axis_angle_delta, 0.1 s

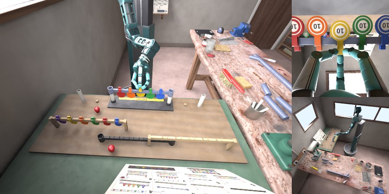R 476 355 156, 81 40 -43, -18 87 47, 8, tips 0 -15 152, 13 8 152, -6 4 149. Base. Camera 934 642 612, -62 -34 -71, -49 87 1

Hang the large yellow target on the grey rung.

position: 0.0 0.0 -0.8; gripper: 0.0; thumb: 0.0 0.6 -0.3; index: -0.6 -0.7 -0.4; middle: 0.0 -0.1 -0.1
base: 0.0 0.0 0.0
